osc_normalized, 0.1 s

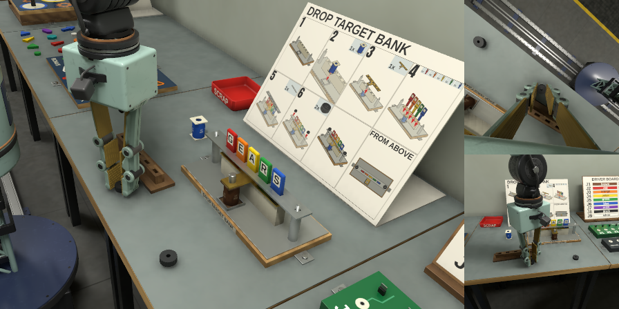R 265 -572 29, 0 0 -100, -52 86 0, 24. Base. Camera 81 -1218 506, 45 71 -54, 86 -51 6

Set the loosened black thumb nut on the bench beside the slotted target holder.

[0.000, 0.000, -0.002, 0.000, 0.000, 0.000, 0.61, 0.000, 0.000, 0.000]
